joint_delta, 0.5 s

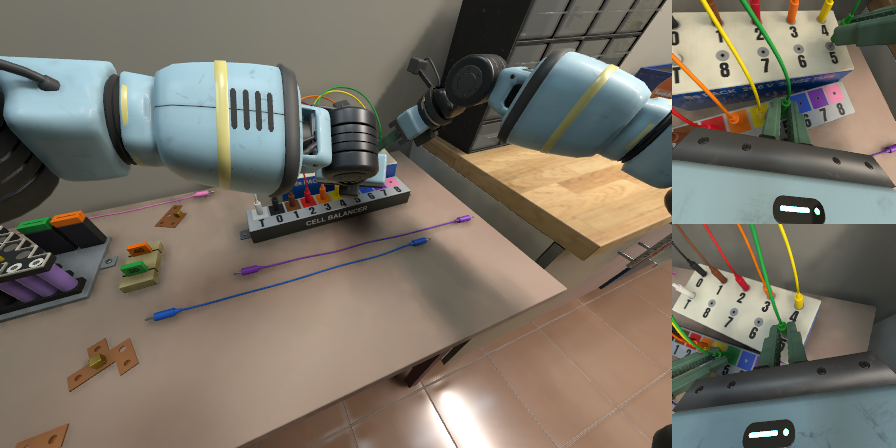R joints 134 37 -91 73 101 -51 -8, 740 -169 923, 51 48 -71, 68 -73 0, 11. L joints 146 1 -110 84 66 -60 82, 647 -85 889, 69 -16 -71, -23 -97 0, 11. Torso joints 266. Base. Camera 237 -9 1170, 71 -7 -70, -10 -99 0

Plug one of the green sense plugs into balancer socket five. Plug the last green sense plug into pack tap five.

R489501500501495509499489 L490498496499488503508489 B500500500
